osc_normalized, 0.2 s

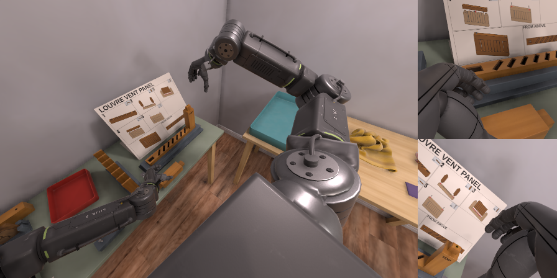R 518 -352 1157, 14 1 -99, 99 9 14, 66, tips 13 0 104, 17 79 106, 4 79 105, -11 79 102, -23 77 91. L 448 -87 872, 14 -65 -75, -98 -20 0, 66, tips 13 0 105, 18 -78 105, 3 -79 105, -10 -79 102, -23 -80 90. Base. Head -41 50. Camera 112 -52 1435, 48 -42 -77, -65 -76 0

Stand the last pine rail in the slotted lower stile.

[0.000, 0.000, 0.000, 0.000, 0.000, 0.000, -0.65, 0.000, 0.000, 0.000, 0.000, 0.000, 0.000, 0.000, 0.000, 0.000, 0.000, 0.000, 0.000, 0.000, 0.000, 0.000, 0.014, -0.042, -0.091, -0.004, -0.004, 0.000, -0.45, 0.000, -0.020, 0.000, 0.000, 0.013, 0.000, 0.000, 0.012, 0.000, 0.000, 0.012, 0.000, 0.000, 0.019, 0.009, 0.000, 0.000, 0.000, 0.000, 0.000]
